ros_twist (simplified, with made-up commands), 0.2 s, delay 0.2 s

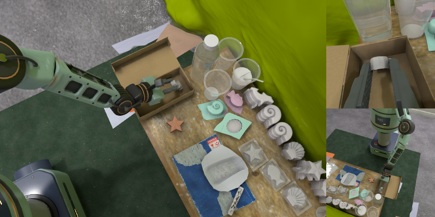R 670 182 54, 89 -1 -45, -1 -100 0, 23. Camera 463 -105 903, 14 25 -96, 88 -48 0

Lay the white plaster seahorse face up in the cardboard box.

twist: {linear: {x: -0.049, y: -0.001, z: -0.074}, angular: {x: 0.00, y: 0.60, z: 0.00}}
gripper: {position: 0.020}
